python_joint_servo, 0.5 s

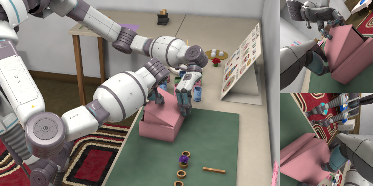R joints 70 36 -59 106 92 -82 -135, 591 20 118, 32 61 -72, -94 10 -33, 29, tips 20 23 153, 22 90 155, 8 54 93. L joints 62 31 -42 83 97 -70 -83, 727 52 74, 17 -35 -92, 25 92 -30, 8, tips 22 -38 154, 23 -78 154, 9 -54 93. Torso joints 481. Base. Camera 872 -1222 900, -23 84 -50, 97 25 -2
right.servo_j([1.220, 0.620, -1.028, 1.856, 1.610, -1.424, -2.350])
right.gripper.move(0.029)
right.move_thumb(0.020, 0.023, 0.153)
right.move_index(0.022, 0.090, 0.155)
right.move_middle(0.008, 0.054, 0.093)
left.servo_j([1.082, 0.538, -0.728, 1.455, 1.687, -1.228, -1.454])
left.gripper.move(0.008)
left.move_thumb(0.022, -0.038, 0.154)
left.move_index(0.023, -0.078, 0.154)
left.move_middle(0.009, -0.054, 0.093)
torso.move(0.481)
base.move(0.000, 0.000, 0.000)

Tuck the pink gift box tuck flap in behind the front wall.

right.servo_j([1.229, 0.533, -1.003, 1.613, 1.873, -1.582, -2.353])
right.gripper.move(0.011)
right.move_thumb(0.022, 0.029, 0.153)
right.move_index(0.022, 0.085, 0.154)
left.servo_j([1.083, 0.537, -0.728, 1.452, 1.688, -1.229, -1.457])
left.move_thumb(0.022, -0.038, 0.153)
left.move_index(0.023, -0.079, 0.155)
